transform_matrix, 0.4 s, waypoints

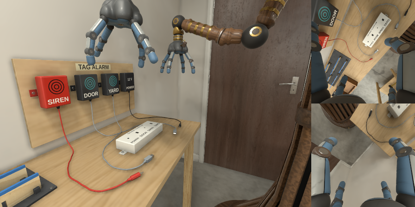R 585 43 291, 1 3 -100, 95 30 2, 195, tips 0 -110 179, 109 0 179, 0 109 179, -109 0 179. L 384 537 329, 11 6 -99, 17 -98 -4, 171, tips 0 95 179, 146 0 157, 0 -95 179, -146 0 157. Base. Camera -78 767 302, 75 -62 -23, -64 -77 -1
right matrix: -0.301 0.954 0.012 0.585 0.953 0.300 0.027 0.043 0.023 0.019 -1.000 0.291; gripper: 0.195; thumb: 0.000 -0.110 0.179; index: 0.109 0.000 0.179; middle: 0.000 0.109 0.179; ring: -0.109 0.000 0.179
left matrix: 0.978 0.174 0.111 0.384 0.169 -0.984 0.057 0.537 0.119 -0.037 -0.992 0.329; gripper: 0.171; thumb: 0.000 0.095 0.179; index: 0.146 0.000 0.157; middle: 0.000 -0.095 0.179; ring: -0.146 0.000 0.157
base: 0.000 0.000 0.000

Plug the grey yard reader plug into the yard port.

right matrix: -0.301 0.954 0.012 0.585 0.953 0.300 0.027 0.043 0.022 0.020 -1.000 0.292
left matrix: 0.973 -0.028 0.230 0.369 -0.070 -0.982 0.175 0.538 0.221 -0.186 -0.957 0.300; gripper: 0.145; thumb: 0.000 0.085 0.179; middle: 0.000 -0.077 0.179
